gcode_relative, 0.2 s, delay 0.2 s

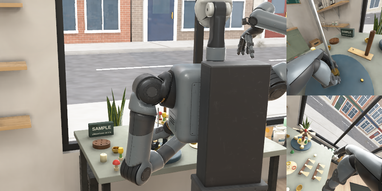R 492 -323 454, 0 0 -100, 100 0 0, 96, tips 17 -13 122, 29 106 123, 6 107 125, -18 107 121. L 430 112 46, 40 -12 -91, -28 -96 0, 24, tips 17 -22 123, 25 -61 125, 6 -63 125, -13 -40 67. Base. Camera -1097 447 670, 96 -17 -24, -17 -98 1

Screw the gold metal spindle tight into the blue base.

T2 G91 G1 X0.7 Y-0.1 Z0.5 A0.0 B-0.2 C-21.7 S4.1
T2 M100 (thumb) 2.6 -25.2 -8.5
T2 M100 (index) -0.3 10.8 -5.8
T2 M100 (middle) 0.0 9.6 -6.2
T2 M100 (ring) 0.0 0.0 -3.1
